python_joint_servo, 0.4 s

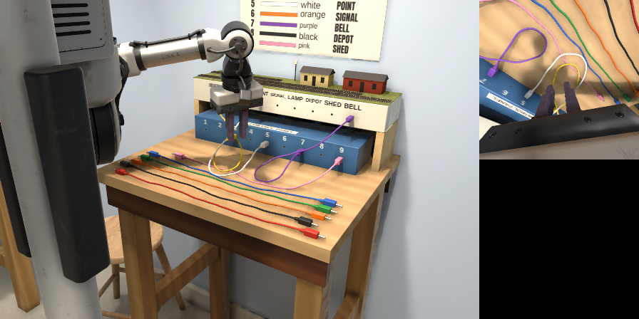R joints -62 89 79 116 -83 -99 -111, 709 60 90, 16 10 -98, -85 53 -8, 20. Torso joints 625. Base. Camera -58 -447 407, 77 50 -38, 55 -84 1
arm.servo_j([-1.089, 1.551, 1.386, 2.028, -1.446, -1.732, -1.931])
arm.gripper.move(0.020)
torso.move(0.625)
base.move(0.000, 0.000, 0.000)

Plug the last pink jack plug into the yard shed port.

arm.servo_j([-1.217, 1.518, 1.375, 1.954, -1.484, -1.767, -2.024])
